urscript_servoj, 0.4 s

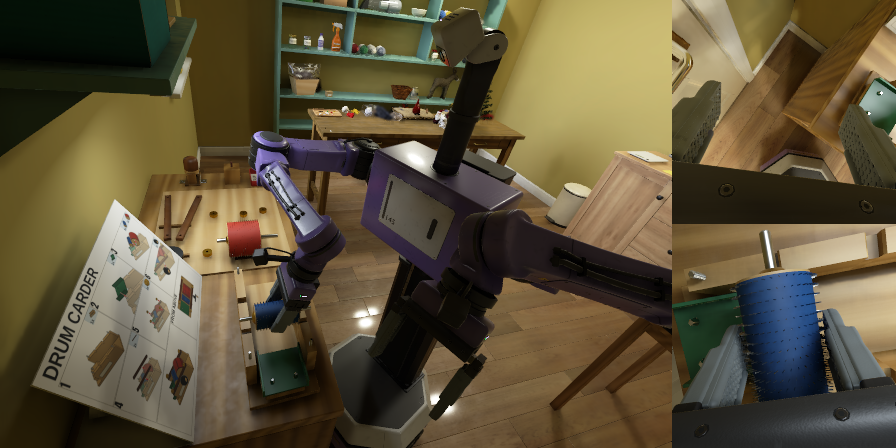R joints 99 21 84 102 40 111 67, 504 -27 124, 35 -15 -92, -37 -93 1, 60. L joints 152 65 54 120 69 94 23, 490 270 295, 50 1 -87, 3 -100 0, 94. Torso joints 761. Base. Camera 754 355 698, -58 -57 -58, -76 64 13
servoj([1.7354, 0.3636, 1.4648, 1.7866, 0.7057, 1.9310, 1.1729]) # right
rq_move(94) # right
servoj([2.6594, 1.1412, 0.9404, 2.1013, 1.2101, 1.6490, 0.4051]) # left
rq_move(0) # left
set_torso([0.761])
set_base([0.000, 0.000, 0.0000])

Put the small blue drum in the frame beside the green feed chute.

servoj([1.7133, 0.3614, 1.4561, 1.7826, 0.6907, 1.9106, 1.1867]) # right
rq_move(117) # right
servoj([2.6591, 1.1422, 0.9409, 2.1013, 1.2111, 1.6483, 0.4053]) # left
set_base([0.000, 0.000, -0.0001])
